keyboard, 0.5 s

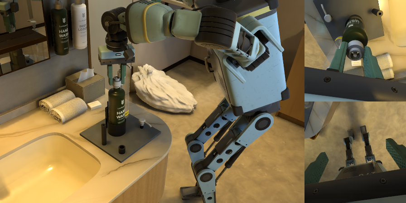R 35 356 1263, 0 100 0, -10 0 99, 110. L -90 526 918, 0 100 -1, -95 0 -31, 30. Camera 755, 3 55 84, 100 -6 0

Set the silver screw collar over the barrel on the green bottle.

L> f15 x30
